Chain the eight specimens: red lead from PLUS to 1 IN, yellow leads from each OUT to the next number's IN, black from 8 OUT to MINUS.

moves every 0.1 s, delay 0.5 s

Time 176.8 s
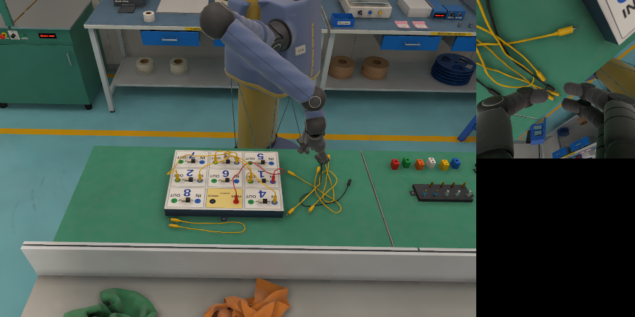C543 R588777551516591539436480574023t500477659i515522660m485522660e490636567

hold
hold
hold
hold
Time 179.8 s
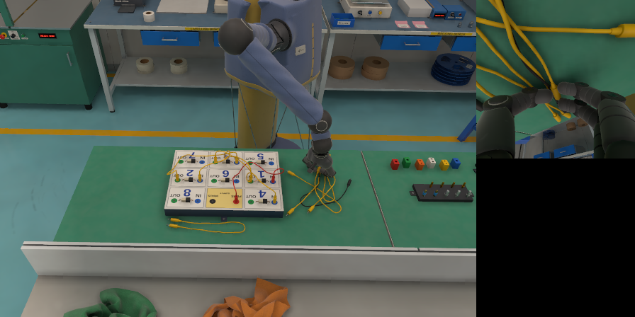C543 R595797550516591539425486565007t500484659i515512660m485515660e502645557

hold
Ri500492497
Rt500507496
Rm500499500
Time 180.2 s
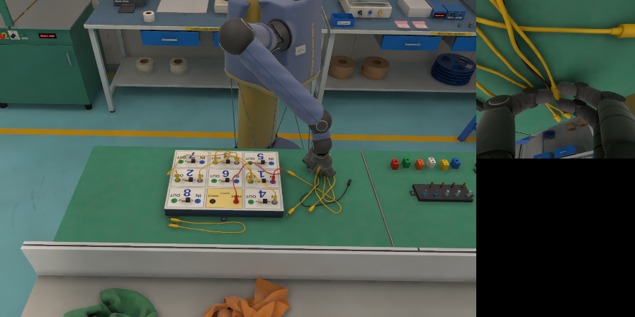C543 R595797550516591539425486565004t500485659i515512660m485511659e502645557

R500498502t500509495i500490496m500498499
R500491502t500514491i500486493m500494497
R500480501i500486493
R501462499t500510494i500488495m500498500
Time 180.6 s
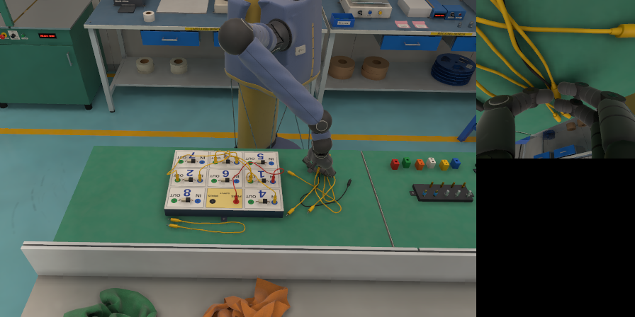C543 R595797550516591539425486565002t500485659i515512660m485508657e502645557

R502448497499500500500
R503439494496500500500t500510493i500488494
R504436491494500500500t500512492i500487493m500499500
R504435490492501501500t500513491i500486492m500498499
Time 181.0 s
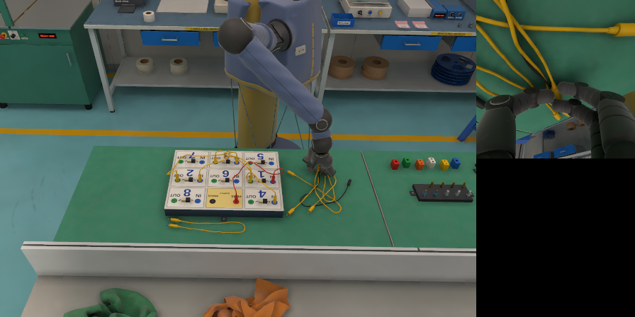C543 R595795550516591539425486565000t500487658i515512661m485504655e502644557

R505436490490501501500i500485492
R505437490489500501500m500498499
R505438490489501501500e493477524
R505438491488501500500e488485520
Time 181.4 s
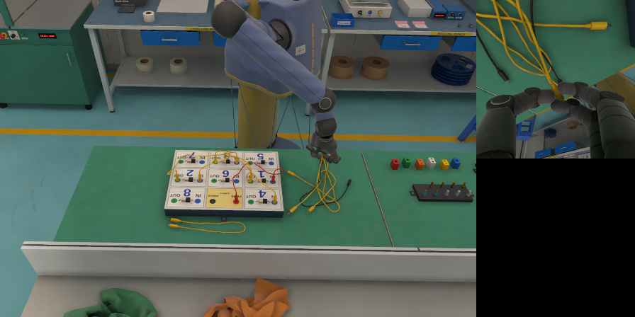C543 R596772547517592535425489566000t500488658i515512661m485503655e496634566

R504439491487501500500e488488518
R504439493487501501500e491489516
R504439494487501501500e492494512
R504439495487501501500e495490515
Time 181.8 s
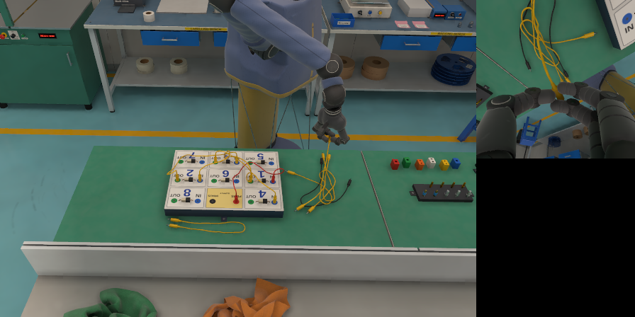C543 R598745541517597520426499567000t500488658i515512661m485502655e493618579

R503439496487501501500e496491513
R503438497487501501500e498487516
R502438497487501500500e502480524
R502437499487501500500e504476530
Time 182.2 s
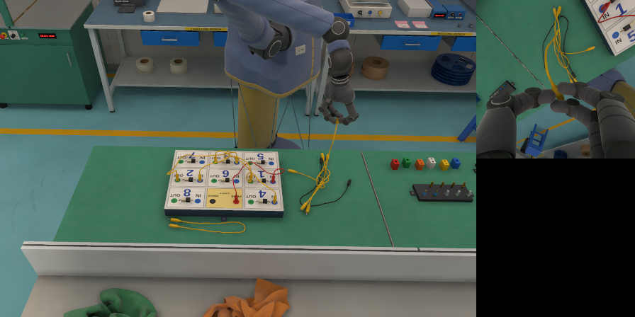C543 R600718537517598501427512568000t500488658i515512661m485502655e487612589

R502437500488501500500e506476530
R501436500489501501500e508477530
R501436499489501501500
R501436498490501500500t500512492i500486493m500499500
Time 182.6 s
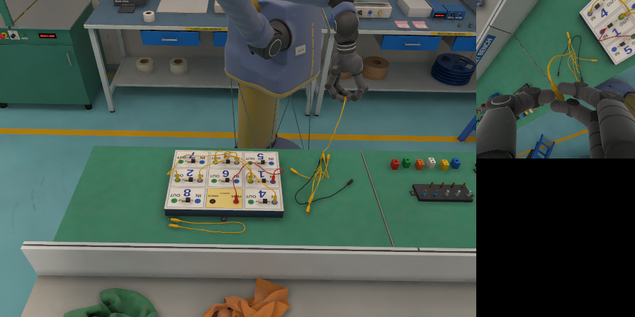C543 R601691533517597481429525565000t500488658i515512661m485502655e485607596

R501437498492501500500t500513491i500485492m500498499e511487517
R501445499e512495500
R502456499e512500491
R501470499e509502490
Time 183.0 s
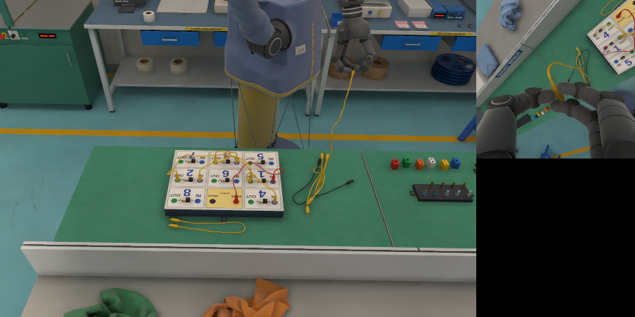C543 R602663532517592464429536561000t500488658i515512661m485502655e487596610

R500482499e506502492
R501492495t500512491i500486492m500499499e505502492
R502500488t500509494i500488494m500502501e505503491
R502507474e508505486
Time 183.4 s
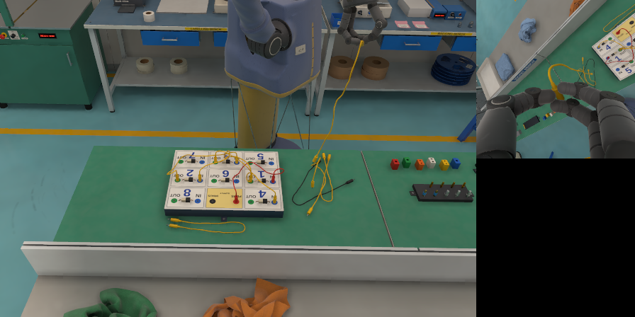C543 R602637530517588456430542558000t500489658i515512661m485502655e493589619

R503513462m500501501
R504524458
R503534462t500510492i500487493m500499500
R502542471t500512491i500486492m500499499
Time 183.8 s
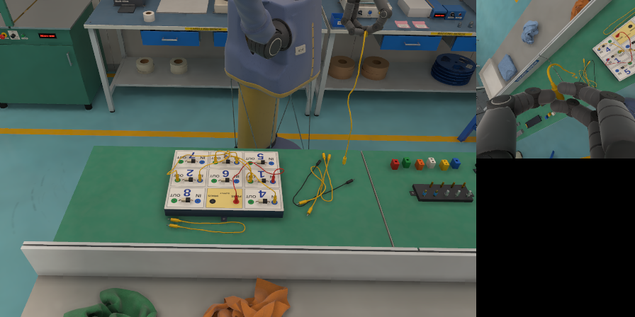C543 R603631527516588456430541558000t500489658i515512661m485502655e496589616

R501547479t500513490i500485491m500498498
R501549485m500498499e487525471
R501548488i500485492
R501542491t500512492i500486493m500499500
